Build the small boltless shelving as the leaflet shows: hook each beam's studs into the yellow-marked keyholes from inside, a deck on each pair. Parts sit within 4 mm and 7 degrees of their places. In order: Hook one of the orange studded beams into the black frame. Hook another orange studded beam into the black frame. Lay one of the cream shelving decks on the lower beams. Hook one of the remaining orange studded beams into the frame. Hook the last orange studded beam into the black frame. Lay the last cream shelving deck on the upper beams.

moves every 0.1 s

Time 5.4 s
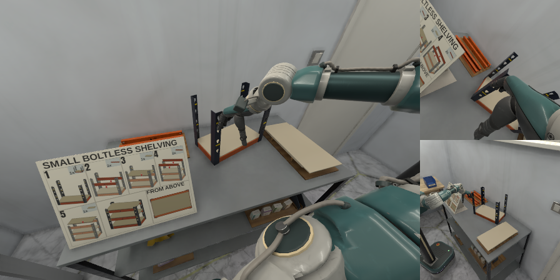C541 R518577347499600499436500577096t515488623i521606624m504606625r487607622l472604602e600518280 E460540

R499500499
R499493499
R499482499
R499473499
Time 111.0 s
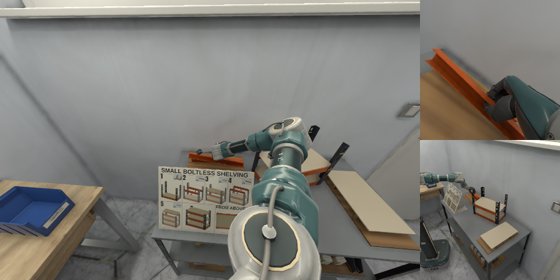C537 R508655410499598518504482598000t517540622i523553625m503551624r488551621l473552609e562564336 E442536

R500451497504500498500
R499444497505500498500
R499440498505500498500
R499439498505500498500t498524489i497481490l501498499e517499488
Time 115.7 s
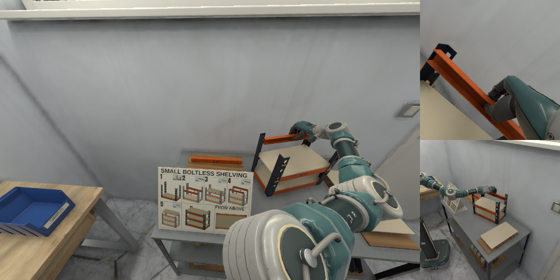C537 R615614411492590543466457584000t515540623i520553624m505551625r488550621l474552608e593584297 E442536

R493498507500497499500
R495498508500496500500
R497499507500496500500l499501500
R497498506
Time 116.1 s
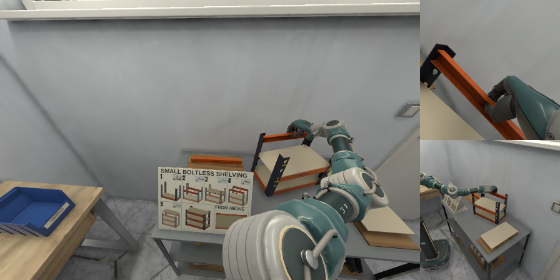C537 R613614415491590542461458582000t515539623i520553625m505550624r488548620l474552608e591583303 E442536

R497497504
hold
hold
R497499503t497523490m500494497r500499500
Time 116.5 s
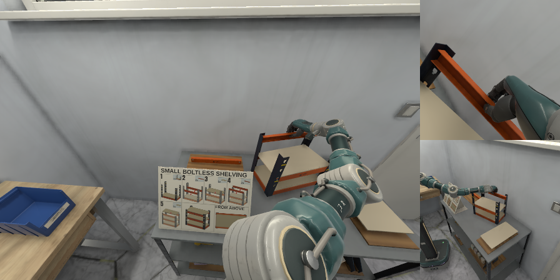C537 R614614416491590542461458582000t515539623i520552624m505550624r488548620l473553608e590582306 E442536

hold
hold
R498499499500499501500
R499499495
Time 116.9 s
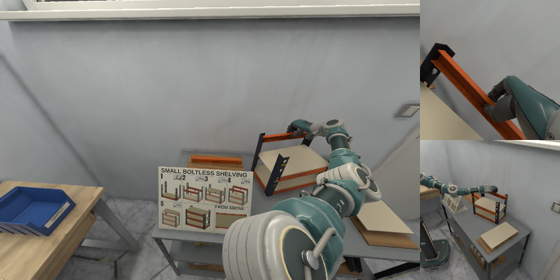C537 R614614416490590542461457582000t516539623i520552624m505550624r488548620l473553608e590582306 E442536

R498499493499500501500
R497498492
R496497495500498500500
R496497500500496500500r500497499
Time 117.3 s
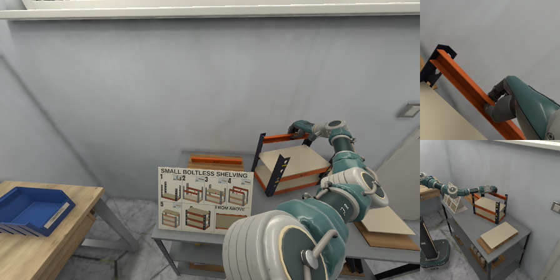C537 R614614413489590541461458582000t515539623i520553625m505550625r488549620l473553608e591583303 E442536

R495498504500495500500
R495499505500496500500
R497498504500497500500
R497497504
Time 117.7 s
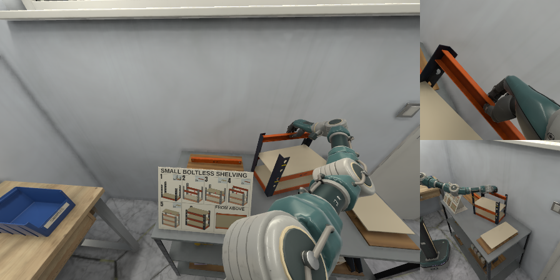C537 R614614415486590541457458580000t516539623i520553625m505549624r488547620l473553608e588580310 E442536

R496497504
hold
R495498503
hold
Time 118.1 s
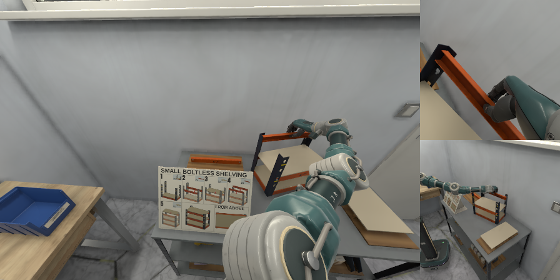C537 R614614416486590540457458580000t516538623i520552625m505549624r488546620l473553608e586579313 E442536

hold
hold
R496498499t495524489i499480489
R497498495500501500500
